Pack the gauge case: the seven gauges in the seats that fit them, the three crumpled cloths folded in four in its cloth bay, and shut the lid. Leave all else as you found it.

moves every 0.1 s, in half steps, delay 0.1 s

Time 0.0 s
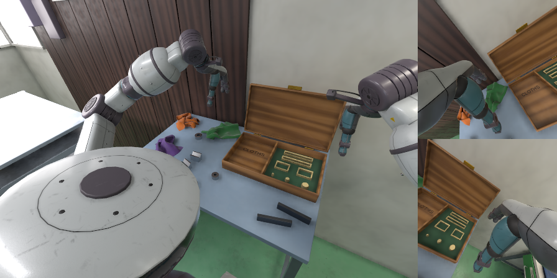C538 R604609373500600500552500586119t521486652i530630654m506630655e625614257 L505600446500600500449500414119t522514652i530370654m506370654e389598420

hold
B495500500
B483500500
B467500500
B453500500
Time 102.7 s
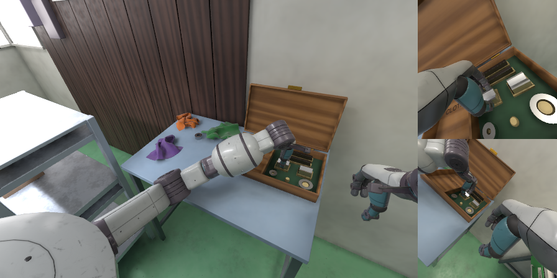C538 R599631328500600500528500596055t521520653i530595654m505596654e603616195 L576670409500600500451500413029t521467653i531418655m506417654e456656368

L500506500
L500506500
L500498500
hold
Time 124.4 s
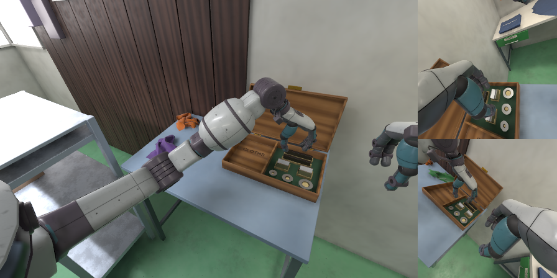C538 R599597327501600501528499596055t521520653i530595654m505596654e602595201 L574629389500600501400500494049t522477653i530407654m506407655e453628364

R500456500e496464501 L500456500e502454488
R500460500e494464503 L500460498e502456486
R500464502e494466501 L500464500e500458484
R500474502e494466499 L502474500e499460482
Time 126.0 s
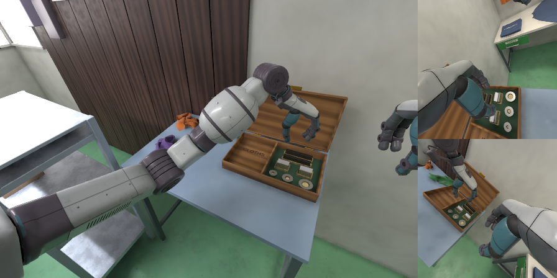C538 R600586328500600500528500596055t521520653i530595654m505596654e600586202 L574619389501600499400501494049t522477653i530407654m506407654e459621351

hold
hold
L498498502
hold
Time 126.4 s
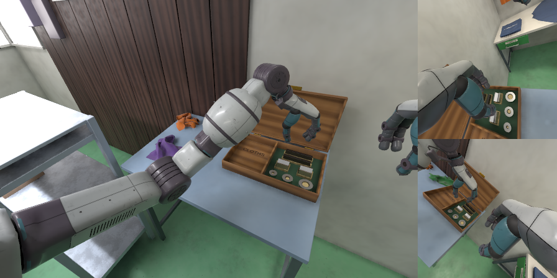C538 R599586328500600500528500596055t521520653i530595654m505596654e600586202 L574619389500600500400500494049t522477653i530407654m506407654e461622349

hold
R487504510500500502500 L483500510500498500500e482502513
R471510522501498504500 L465502521500494500500e456504532
R451518537501498504500 L442506536500490500500e425502555
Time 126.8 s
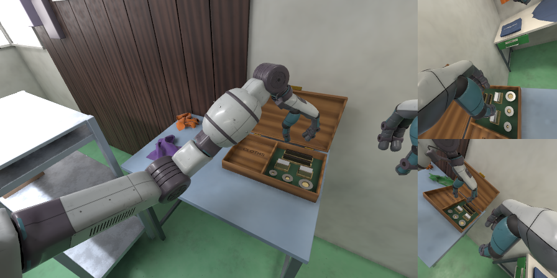C538 R598587328499600500528500596055t521520653i530595654m505596654e600586204 L572619390500600500400500493049t522477653i530407654m506407655e457622352

R438524549501498504500 L425508545500486500500e406498564
R431526554501498506500 L416506550500486500500e408506553
R431526552503498506500 L418506548498486498500e411506545
R434528548503498506500 L420510546498486500500e413506540
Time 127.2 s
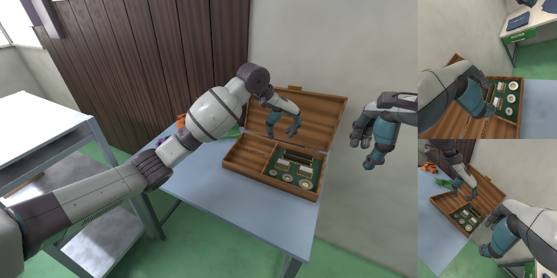C538 R587591337496600501526500596055t521520653i530595654m505596654e600589211 L559620398500600501401500485049t522477653i530407654m506407654e443623361

R436524549503498506500 L420506548498484500500e420504531
R434526550501496506500 L420508546498484500500
R433526552501496506500 L420508548498486500500
R433526552501498506500 L418508548500486500500
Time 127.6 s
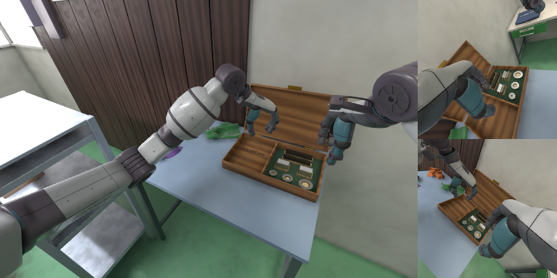C538 R573596347492600502525500597055t521520653i530595654m505596654e599593221 L543622407500600501403500474049t522477653i530407654m506407655e427625367

R433526552501498506500 L418508548500486500500
R432526550503498506500 L420508548500486500500
R432526550503496506500 L420506548498486500500
R434528550501496506500 L420508548498484502500
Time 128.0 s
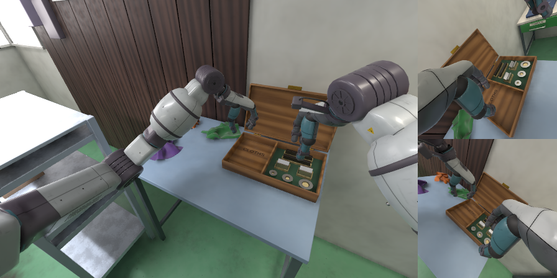C538 R557603359488599502523500597055t521520653i530595654m505596654e595598236 L524624418501600501407501463049t522477653i530407654m506407655e411629369

R435528552501498508500 L420508548500484502500
R433528552503498506500 L420508548500486500500
R433526552503498506500 L418508548500486500500
R433526552501498506500 L420508548500486500500
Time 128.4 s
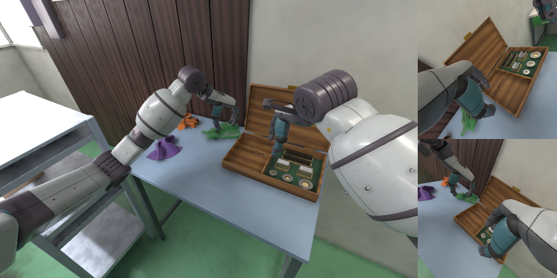C538 R545608368484599503521501598055t521520653i530595654m505596654e592601245 L509625426501600500411501454049t522477653i530407654m506407655e401630370

R435526552501498506500 L420506548500484502500
R434528550503496506500 L420510548500484502500
R435526552503496506500 L420508548500484500500
R433526552503498506500 L420506548500486500500
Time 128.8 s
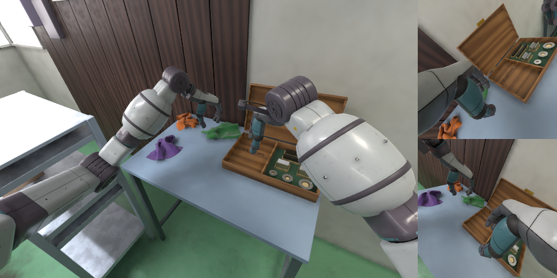C538 R531613379479598503519501598055t521520653i530595654m505596654e587605257 L492627436500600500417500445049t522477653i530407654m506407655e390631370

R433526552503498506500 L420508548500486500500
R432528550503498506500 L420510548500486500500
R432526550503498506500 L420508546500484500500
R432528550503498506500 L418506546500484502500
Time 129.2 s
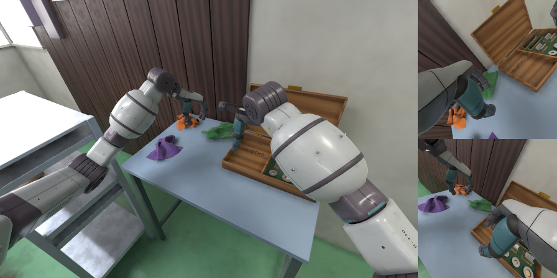C538 R515619391475597504517501599055t521520653i530595654m505596654e578609271 L474629447501600500423501436049t522477653i530407654m506407655e377631369

R435526552501498506500 L420508546500486502500
R435526552501498506500 L420508548500486500500
R435526552503498506500e454524547 L420508550500484500500
R432530550503498506500 L420508548502484500500
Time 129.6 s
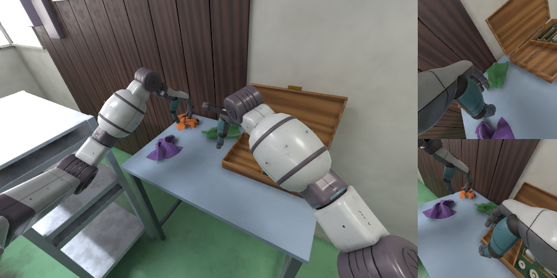C538 R501624402471596503515501599055t521520653i530595654m505596654e569612281 L457630457500600500431500428049t522477653i530407654m506407655e368630368

R432528550503498506500 L420508548502486502500
R435524552503498506500 L420508546500486502500
R435526552503498506500 L418506548500484500500
R433528552503498506500 L420508548500484500500
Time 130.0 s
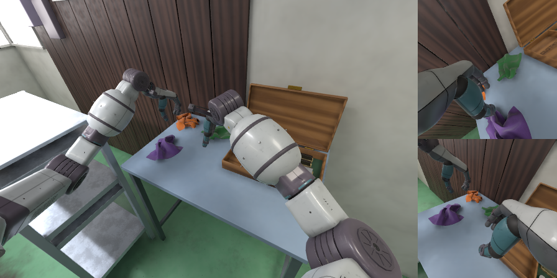C538 R489629411467594504513501599055t521520653i530595654m505596654e561615289 L442632465500600500438500422049t522477653i530407654m506407655e363629368

R434526550503498506500e445518540 L422508545502486500500
R447520542503498506500 L437504537502488500500
R462516530 L453506527500492500500
R482508515502500502500 L476502514500496502500
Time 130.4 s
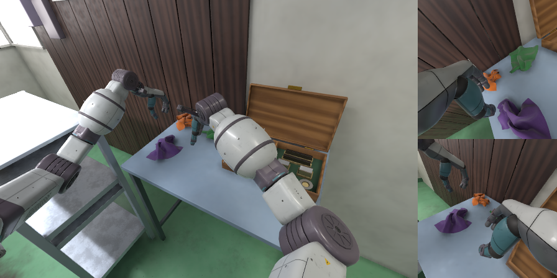C538 R474635422463593504511501599055t521520653i530595654m505596654e549618298 L426633475501600500447500415049t522477653i530407654m506407655e356627367

hold
hold
hold
R489510510500498498500t500502500i500499500m500499500
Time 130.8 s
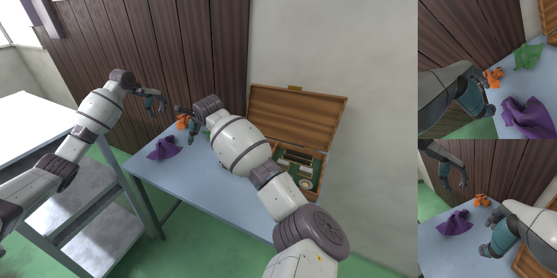C538 R473635423463593504511500599055t521520653i530595654m505596654e548618298 L424633476500600500448500415049t522477653i530407654m506407655e356626367

R477522521499496494500t500505500i500495500m500496500
R463536536500494488500
R455544543500494484500t500504500i500495500m500496500
R450548547500492484500t500504500i500497500m500496500
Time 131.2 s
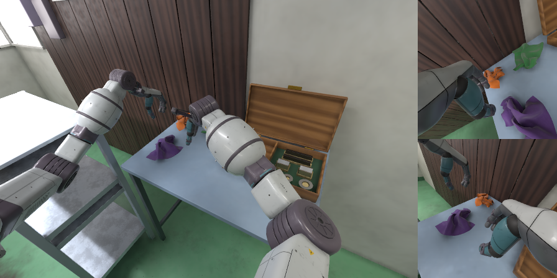C538 R469640426466594503509500600048t521524653i530591654m505593654e544617302 L423633476500600500448500415049t522477653i530407654m506407655e356627367

R450548547500492484500t500507499i500496500m500498500
R450550547501492482500t499500500i500499500
R448550548501492482500t500501500i500499500e437466543
R448550548502492484500t500499500i500501500m500499500e440446545
